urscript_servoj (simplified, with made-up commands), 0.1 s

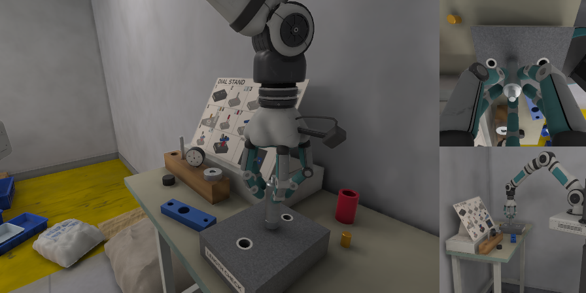R joints 4 40 88 0 51 -150, 659 -39 138, 0 0 -100, -83 55 0, 32, tips 0 -24 147, 23 -8 147, 14 20 147, -14 20 147, -23 -7 147. Torso joints 719. Camera 470 -358 342, 26 91 -32, 96 -29 -2
servoj([0.0680, 0.6990, 1.5422, 0.0029, 0.8975, -2.6240])
rq_move(203)
set_thumb([0.000, -0.024, 0.147])
set_index([0.023, -0.008, 0.147])
set_middle([0.014, 0.020, 0.147])
set_ring([-0.014, 0.020, 0.147])
set_little([-0.023, -0.007, 0.147])
set_torso([0.719])

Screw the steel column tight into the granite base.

servoj([0.0677, 0.7008, 1.5393, 0.0021, 0.9002, -2.9024])
rq_move(221)
set_thumb([0.000, -0.018, 0.147])
set_index([0.018, -0.006, 0.147])
set_middle([0.011, 0.015, 0.147])
set_ring([-0.011, 0.015, 0.147])
set_little([-0.018, -0.006, 0.147])
